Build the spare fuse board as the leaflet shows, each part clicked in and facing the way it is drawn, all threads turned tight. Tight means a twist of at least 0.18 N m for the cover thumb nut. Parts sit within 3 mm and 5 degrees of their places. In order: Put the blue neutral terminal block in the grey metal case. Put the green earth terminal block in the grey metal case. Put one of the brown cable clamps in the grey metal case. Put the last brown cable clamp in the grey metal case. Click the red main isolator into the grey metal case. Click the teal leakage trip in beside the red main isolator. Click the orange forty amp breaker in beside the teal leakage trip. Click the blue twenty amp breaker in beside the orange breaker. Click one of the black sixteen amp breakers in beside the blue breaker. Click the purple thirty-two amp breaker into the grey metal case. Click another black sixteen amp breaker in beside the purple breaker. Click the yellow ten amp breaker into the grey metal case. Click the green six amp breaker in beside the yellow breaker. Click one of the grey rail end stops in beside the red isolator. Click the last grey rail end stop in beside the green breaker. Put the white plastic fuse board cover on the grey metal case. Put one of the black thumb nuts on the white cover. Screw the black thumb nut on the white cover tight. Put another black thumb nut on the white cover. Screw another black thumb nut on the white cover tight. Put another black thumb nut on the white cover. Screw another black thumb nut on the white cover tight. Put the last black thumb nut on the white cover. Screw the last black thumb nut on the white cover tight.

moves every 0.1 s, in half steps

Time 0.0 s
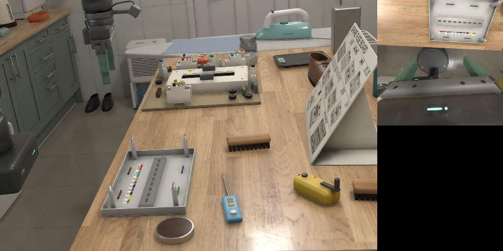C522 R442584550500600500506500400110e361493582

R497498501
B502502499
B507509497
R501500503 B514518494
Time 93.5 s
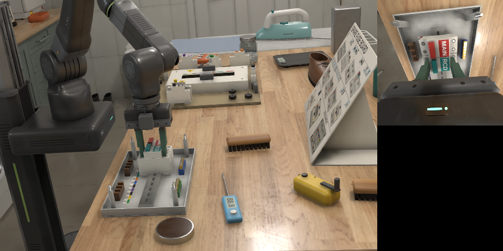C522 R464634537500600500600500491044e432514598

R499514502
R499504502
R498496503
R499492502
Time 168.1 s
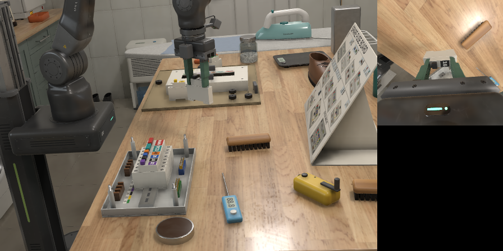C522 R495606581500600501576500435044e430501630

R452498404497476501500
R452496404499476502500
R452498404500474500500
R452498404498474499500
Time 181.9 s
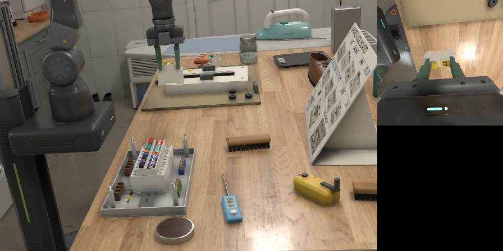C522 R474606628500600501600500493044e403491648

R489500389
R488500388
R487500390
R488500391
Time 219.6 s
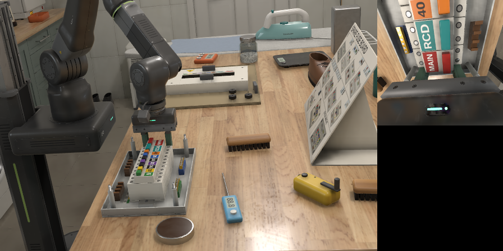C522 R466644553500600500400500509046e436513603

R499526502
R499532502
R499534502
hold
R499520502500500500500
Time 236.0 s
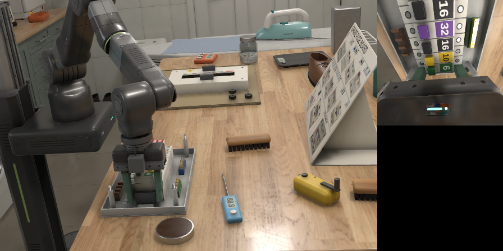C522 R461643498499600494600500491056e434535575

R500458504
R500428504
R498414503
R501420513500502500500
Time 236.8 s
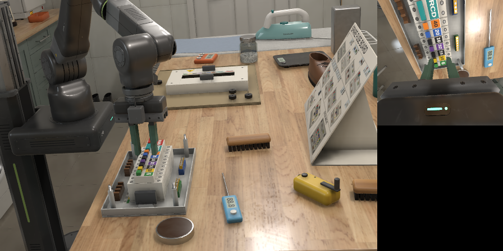C522 R464620513500600494598499479025e430519589

R522486611501526498500
R522490611503526499500
R522494611503526499500
R524496612501524498500
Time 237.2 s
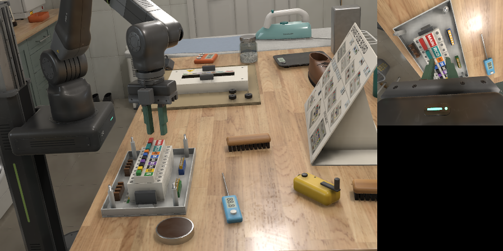C522 R469619537499600495592499461025e429509604

R524496612501524498500
R522498611503526499500
R522498611503526499500
R522498611501526498500
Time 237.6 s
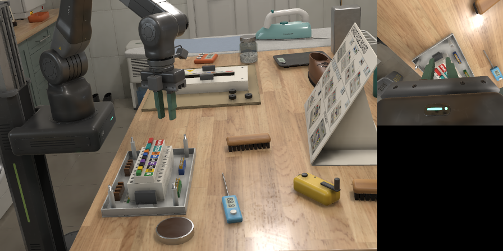C522 R474618561499600496583498444025e428503617

R524498612501526498500
R524498612501526498500
R522498611501526498500
R522498611503526499500
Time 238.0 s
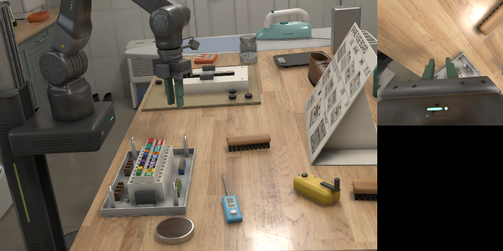C522 R479618585499600496570497429025e426499630

R522500611503526499500
R524500612501526498500
R524498612502524497500
R522498611504524498500
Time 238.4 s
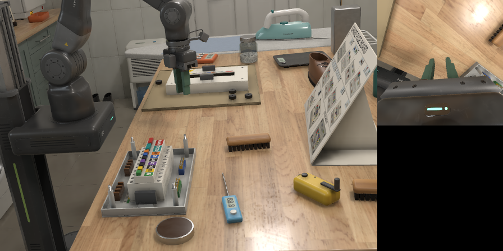C522 R485618609500600497556497417025e424497640

R523500609503526499500
R523500609503526499500
R524498612503526499500
R524498612503526499500
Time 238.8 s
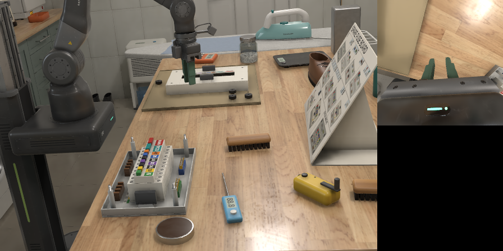C522 R490618633500600498538498408025e424496649

R525500610503526499500
R523500609503526499500
R523500609503526499500
R525502610503526499500
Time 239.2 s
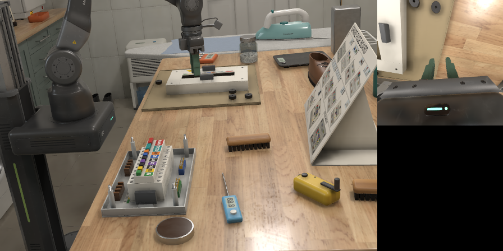C522 R494618656500600498520498402025e426497657

R525504610503526499500
R525506610503526499500
R523510609503526499500
R524514605501524498500
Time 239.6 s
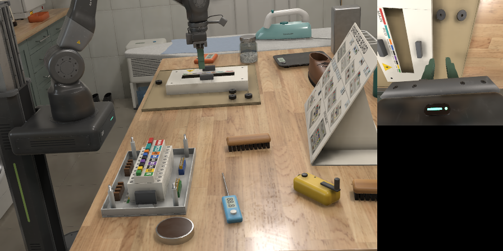C522 R500620680500600499501499400025e430500667

R522520597501522498500
R516526569503516499500
R507524538503510499500
R503514514
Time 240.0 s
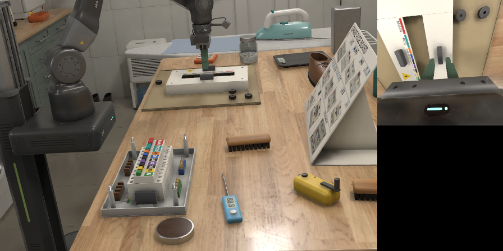C522 R503625693500600499490499401025e435505676

R499504502
hold
hold
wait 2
R498498496
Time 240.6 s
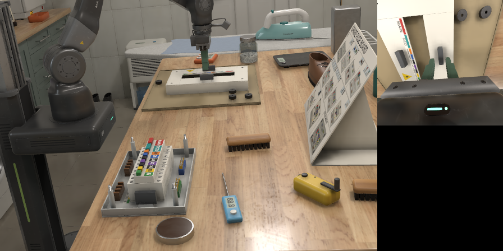C522 R503626693500600500490500400025e436505676

R499498494
hold
hold
hold
R496510500
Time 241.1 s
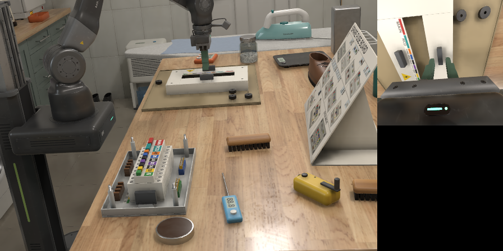C522 R503626693500600500490500400025e436505676

R496522500
R497534498
R498542499
R498536499
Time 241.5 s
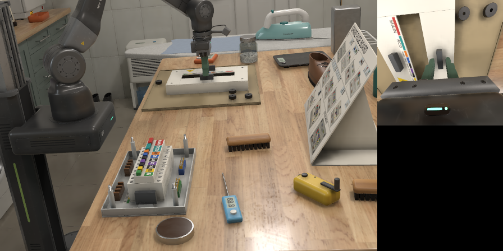C522 R503633693500600500490500400025e440508678

R498524499
R497512498
hold
hold
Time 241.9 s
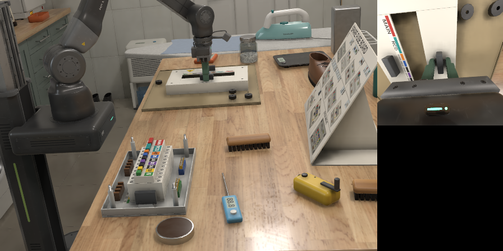C522 R502636693500600500490500400025e441509679

R498498499500500500474
hold
hold
hold
hold
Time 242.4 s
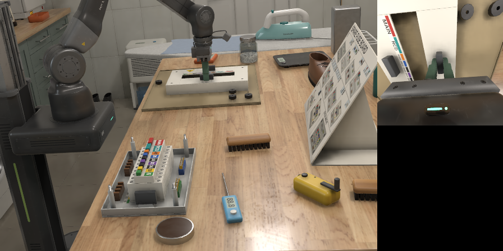C522 R502636693500600500490500400013e442509679

hold
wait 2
R498482499
R498464496
R496434491501498498500
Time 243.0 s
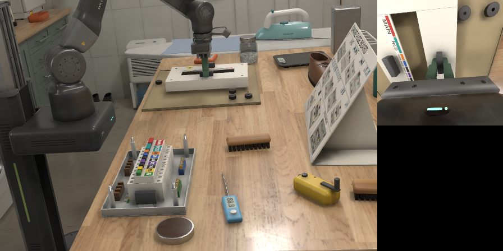C522 R502632693500600499490499400013e440508678

R493412477501494498500
R490412451502488501500
R487426426502482501500
R486446409500478500500
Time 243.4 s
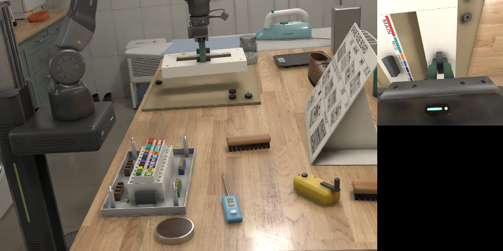C522 R501615681500600500501500400013e430500669

R483460399500474500500
R481472396500472500500
R480478393500472500500
R480486393500472500500
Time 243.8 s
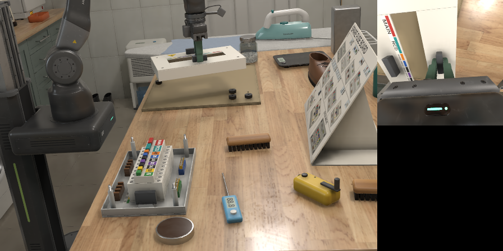C522 R497609658500600500523500403013e423496659

R483490392500472500500
R483494392500472500500
R483496392500472500500
R481498391500472500500
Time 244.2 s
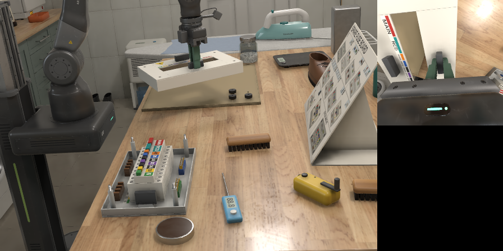C522 R494608635500600500543500410013e421495651

R481498391500472500500
R480500393500472500500
R482500394500472500500
R483498392500472500500
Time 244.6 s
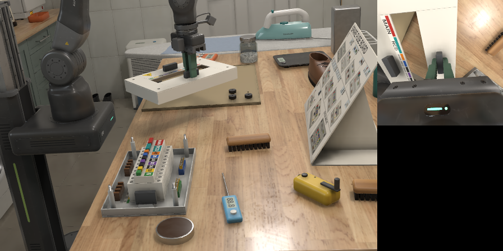C522 R490608612500600500562500421013e421495643

R483498392500472500500
R483500392499472502500
R483500392499472502500
R483500392500472500500
